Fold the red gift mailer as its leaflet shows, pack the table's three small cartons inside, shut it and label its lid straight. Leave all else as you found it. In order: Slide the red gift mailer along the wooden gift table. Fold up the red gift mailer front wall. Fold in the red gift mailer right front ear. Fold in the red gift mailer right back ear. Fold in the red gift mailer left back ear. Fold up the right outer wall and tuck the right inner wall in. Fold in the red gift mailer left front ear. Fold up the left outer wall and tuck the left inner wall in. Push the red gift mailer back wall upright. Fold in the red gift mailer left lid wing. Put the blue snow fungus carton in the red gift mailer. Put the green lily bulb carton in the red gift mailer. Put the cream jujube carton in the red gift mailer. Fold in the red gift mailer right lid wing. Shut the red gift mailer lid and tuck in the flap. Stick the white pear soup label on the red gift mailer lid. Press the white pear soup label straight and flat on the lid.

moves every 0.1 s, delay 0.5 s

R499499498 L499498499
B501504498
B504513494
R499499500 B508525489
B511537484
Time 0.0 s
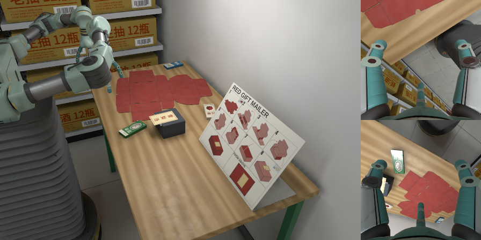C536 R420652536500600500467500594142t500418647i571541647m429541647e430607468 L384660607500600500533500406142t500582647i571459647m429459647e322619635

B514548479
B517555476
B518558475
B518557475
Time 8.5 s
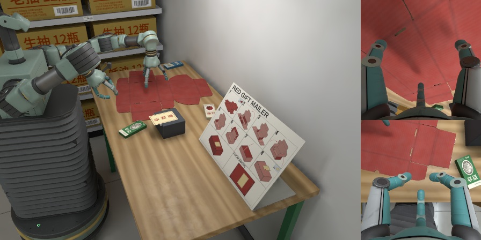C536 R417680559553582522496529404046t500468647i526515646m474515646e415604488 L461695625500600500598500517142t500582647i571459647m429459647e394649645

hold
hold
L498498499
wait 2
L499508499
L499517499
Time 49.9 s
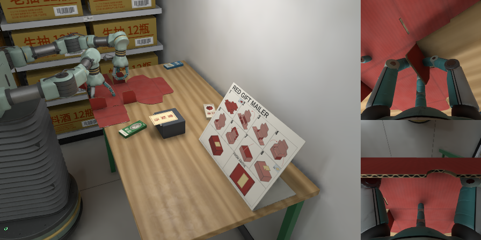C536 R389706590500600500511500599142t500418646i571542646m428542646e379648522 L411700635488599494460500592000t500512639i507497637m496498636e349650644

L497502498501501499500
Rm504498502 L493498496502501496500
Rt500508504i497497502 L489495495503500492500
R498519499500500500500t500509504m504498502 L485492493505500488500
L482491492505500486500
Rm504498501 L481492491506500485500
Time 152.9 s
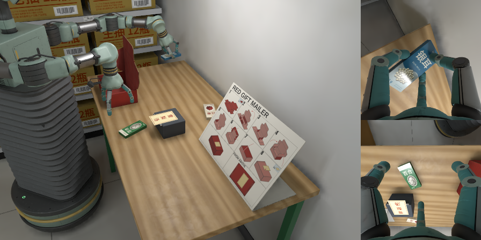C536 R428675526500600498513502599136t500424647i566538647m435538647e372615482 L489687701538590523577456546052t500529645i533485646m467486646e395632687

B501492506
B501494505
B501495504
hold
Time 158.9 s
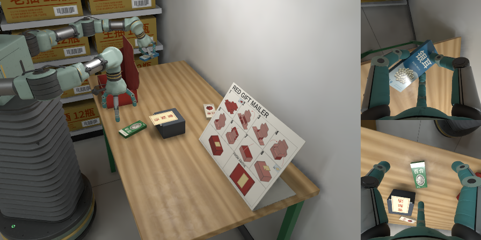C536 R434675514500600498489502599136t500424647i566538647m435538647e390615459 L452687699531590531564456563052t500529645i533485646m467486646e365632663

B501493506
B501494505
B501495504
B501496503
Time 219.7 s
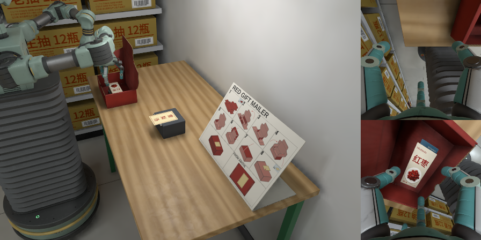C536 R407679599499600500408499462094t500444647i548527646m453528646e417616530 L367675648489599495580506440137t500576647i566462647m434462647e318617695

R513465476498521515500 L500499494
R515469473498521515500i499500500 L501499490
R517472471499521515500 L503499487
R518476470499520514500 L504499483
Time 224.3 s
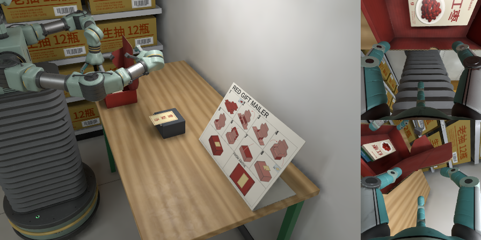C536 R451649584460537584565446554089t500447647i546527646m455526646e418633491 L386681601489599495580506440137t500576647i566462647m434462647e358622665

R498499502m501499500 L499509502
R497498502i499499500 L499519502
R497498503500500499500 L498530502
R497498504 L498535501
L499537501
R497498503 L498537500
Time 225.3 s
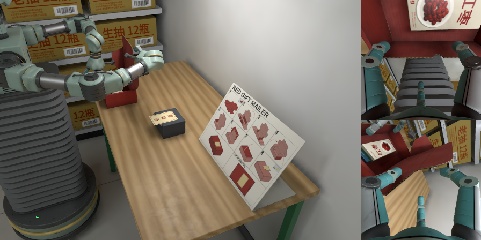C536 R450649585461537584564446554088t500447647i545526646m455526646e418633491 L386691602489599495580506440137t500576647i566462647m434462647e358627666

L499515500
L499513501
L498513501
Li499502501
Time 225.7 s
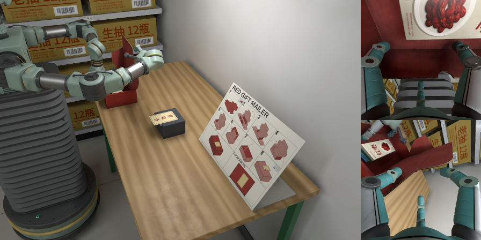C536 R450649585461538584564446554088t500447647i545526646m455526646e418633491 L386701602489599495580506440137t500576647i566462647m434462647e358635666

L498512502i499503501
hold
hold
Li499504502
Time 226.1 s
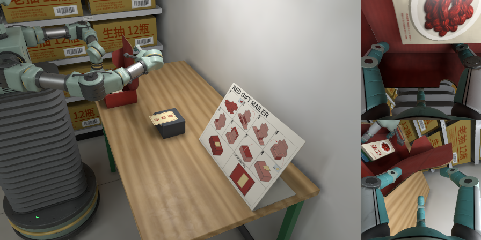C536 R450648585461537584564446554088t500447647i545526646m455526646e418633491 L386704602491599496580505440138t500576647i566460646m434462647e358637665

Li499505502
hold
R501499502
Li499506502
hold
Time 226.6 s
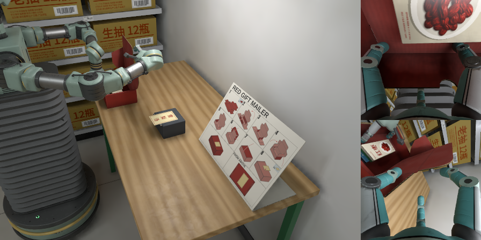C536 R450649585461538584564446554088t500447647i545526646m455526646e419633492 L386704602492600496580504440138t500576646i566460646m434462647e358637665

Li499507502
R500499501 Lt500500501
Li499507502
hold
R497499508 Li499508502
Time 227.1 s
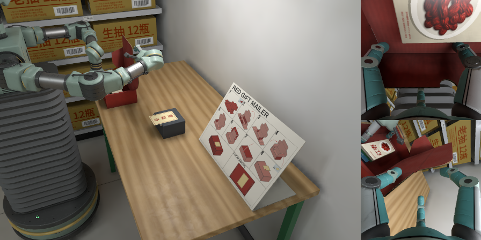C536 R450649585461537584564446554088t500447647i545526646m455526646e419633492 L386704602493600497580504440138t500576646i566460646m434462647e358637665

R492499520
R487499530501500499500t500501500
R485499535501500497500 Li498508502
R487498529503498493500t500502500i497498500m503498500
R490496519505497487500t500507499i490494499m510494499 Li498509502
R493495509508495482500t500502500i498499500m502499500
R495494503509494479500t500509499i490494499m510494499 Lt500499500
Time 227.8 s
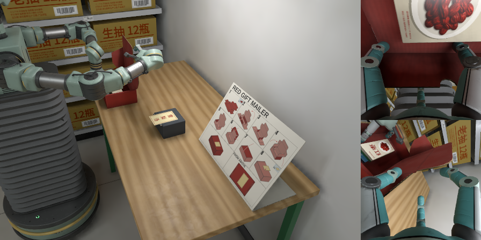C536 R449648587461538584564446554088t500447647i545526646m455526646e419633493 L386704602493600497580504440138t500576647i566461646m434462647e358637665

R495494499510495477500t500500501i502501501m498501501
R493495498509496476500t500501500 Li498509502
R492495497509498476500t500502500i504501501m497502501
R491496497508499475500i504500500m499501500
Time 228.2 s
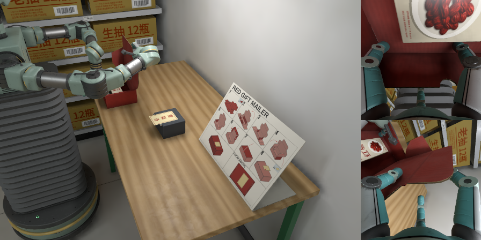C536 R445648596462538584560441554082t500450647i542524646m458524646e419634496 L386704602493600497580504440138t500577647i566461646m434462647e358637665

R491497497508499474500t500504499i497495499m505497499
R491498498508499473500t500510499i491491498m513493498 Lt500498501i497510502
R491499498507499473500t500518497i482486494m521488494
R490501498506499473500t500524495i479484492m524486492
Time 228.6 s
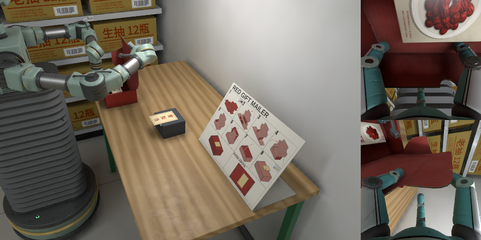C536 R443646596466538586541423550075t500451647i537523647m461522647e419635493 L386704602492600497580504440138t500577646i566461646m434462647e358637665

R490502498505499473500t500522495i484486494m517490494 Lt500497501
R490503498504498473500t500511498i497493499m502498500
R491505498504498473500t500503500i502498502m495503503
R492506498503498473500t500495502i509502504m489507505
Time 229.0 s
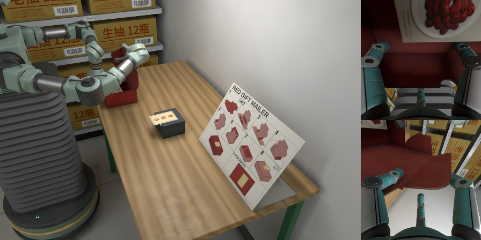C536 R441645595473537589522413543072t500452647i534523646m462522646e417637486 L386704602492600497580504440138t500577646i566461646m434462647e358637665

R492507499503498473500t500492503i513504505m487508505
R492508500502498473500t500490503i514504504m488507504 Lt500496502
R493509500501498474500t500492504i513503504m494503503 Li496510503
R494509500500498474500t500491504i513502503m498501501
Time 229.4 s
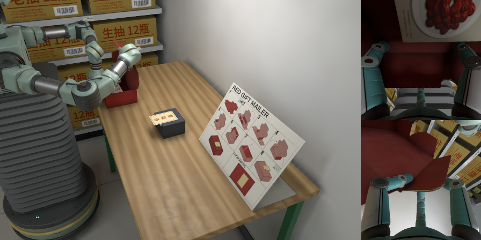C536 R437645594484537591492407537027t500473643i516514641m486508640e415638480 L386704602492600497580504440138t500577646i566462646m434462647e358637665

R495510500500496474500t500496502i505496501m503498499
R496511500500495474500t500502500i498493499m509495497 Lt500496501i496511503
R497512499499493475500t500509497i489487495m517490494
R498512498499492475500t500516494i481482490m523487490 Lt500495501
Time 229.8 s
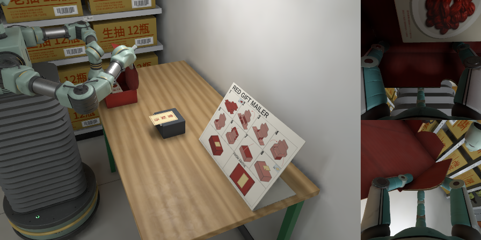C536 R435646593493537593465412533041t500472644i520517644m472516646e413638476 L386704602493600497580504440138t500577646i567461646m434462647e358637665

R500511498499491476500t500522490i475477483m527484484
R500510497499490476500t500516494i483483489m518489490 Li495511503
R501508498499491479500t500508499i495490498m505497500
R501506498499494484500t500501502i504495504m498503505
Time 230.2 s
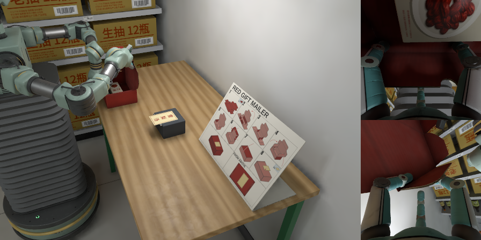C536 R433648593500537593441425530041t500472645i520519645m473516646e412638473 L386704602493600497580504440138t500577647i567461646m434462647e358637665

R501504499499496490500t500495503i512500506m491508507
Rt500494502i514500506m490509506 Lt500494501
R500502501499500500500t500499499i506500502m497503501
R501502501499502505500t500503499i498500499m505494496
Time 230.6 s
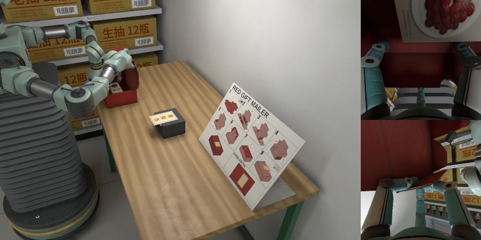C536 R433651593501537593421443523004t500486641i502508637m493502637e411640472 L386704602493600497580504440138t500577646i567461647m434462647e358637665

R501500502499504511500t500503499i498500499m507493496 Lt500494502
R501498503499506517500t500500499i500500499m503496497 Li494512502
R501495504499508521500i502499500m500500499
R501494505500509523500t500496500i504500501m498502500 Li494513502
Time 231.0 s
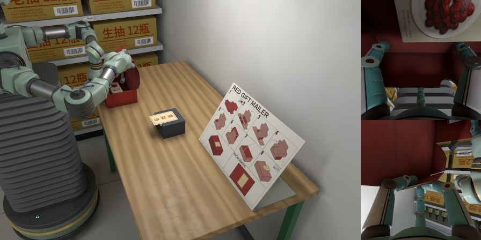C536 R433652592502536593413455519010t500484644i502509640m488506643e411641471 L386704602493600497580504440138t500577646i567461647m434462647e358637665

R502493505500509524500t500490502i515505504m491507503
R502493505500509524500t500484503i528508506m484511505 Li494513503
R503493504500508525500t500490502i528507506m487510504 Lt500493503
R503494504499506525500t500488502i532508505m487509504
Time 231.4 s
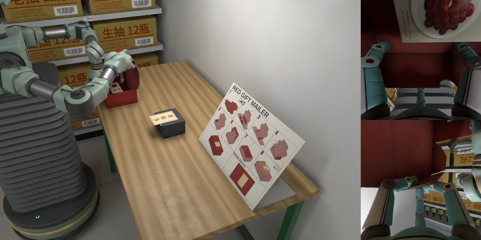C536 R433652592502537593417448522009t500484644i502511640m489503641e411640471 L386704602492600497580504441138t500577646i567461647m434462647e358637665

R505495503499505525500t500490501i526507503m492506502
R505495503499504525500t500488501i523505501m493505501 Li493513504
R506495502499504525500t500488501i517503500m494504501 Li493514504
R506495502499504525500t500490501i511500500 Lt500493502
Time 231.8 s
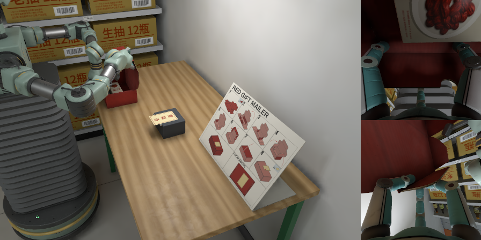C536 R434650593501538593436429529026t500475645i511514641m482508643e412639473 L386704602493600497580504440138t500577646i567461646m434462647e358637665

R509495497498503525500t500491500m496503500
R513495487498503524500t500498500i505503500m499501500
R518496475497502522500t500506499i491498500m504498499 Lt500492502
R522497465497502521500t500515498i480493499m512493497 Lt500492501
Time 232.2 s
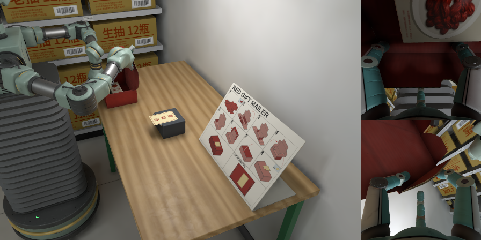C536 R434648593497538592456416533059t500466646i538523646m470516646e413639475 L386704602493600496580504440138t500577647i566461646m434462647e358637666

R520497467498501517500t500521495i469485495m522487492
R513498478499501511500t500496501i494498500m493504501
Rt500489502 Li492515504
R501499499m483510504
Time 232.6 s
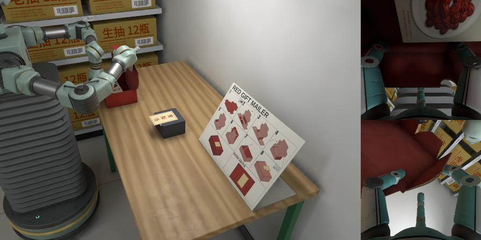C536 R437646593489538592486408536080t500454647i551525647m465520647e414639477 L386704602493600497580504440138t500577647i566461646m434462647e358637665

hold
Li492516503
hold
hold
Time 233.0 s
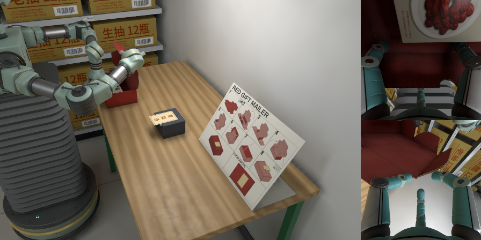C536 R443646582483537591505408539041t500471644i528516644m479512643e412638474 L386704602493600497580504441138t500576646i567461646m434462647e358637665

R500500501 Lt500491503i492516503
R500501502
hold
hold
R500500501 Li491516503
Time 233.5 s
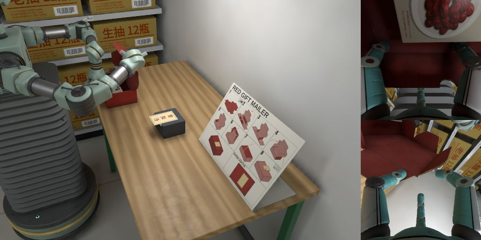C536 R444646582483537591506408539070t500457647i537521646m462522646e412638473 L386704602492600497580504440138t500577646i566461646m434462647e358637665

hold
Li491517503
R499498500499500499500
R496493495498497493500
R493488490497493486500t500499500i501501500 Lt500490502
R491488485496490481500
R491492482496489478500t500498500i502501500m498501500
R492499481496489478500 Li491518504
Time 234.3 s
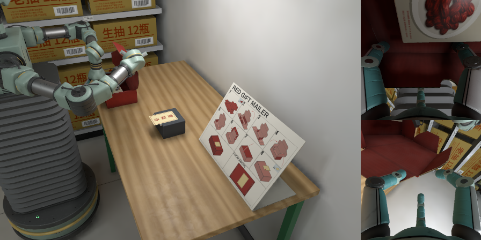C536 R444646582483537591506408539070t500457647i537521646m462522646e412639473 L386704602493600497580504440138t500577647i566461646m434462647e358637665

R493505481495489477500t500497500i502501500m497502500
R495511481495489477500m498501500 Lt500490503
R497515481495489477500t500497500i502501500m498501500 Li490518504
R497520482495489478500i502501500
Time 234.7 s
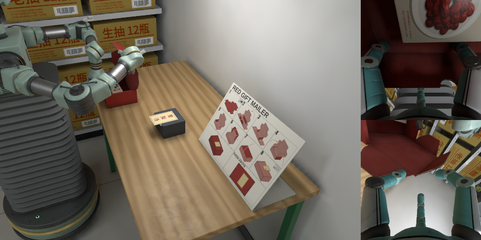C536 R442644579483541589494409541071t500456647i538522646m462522646e412636472 L386704602493600497580504440138t500577646i566461646m434462647e358637665

R499523483495489478500t500498500i503502500m498501500
R500525486495489478500i502501500m498501500
R501526487495489477500t500498500i502501500m497502500 Lt500489502i490519503
R502527490496489477500m498501500
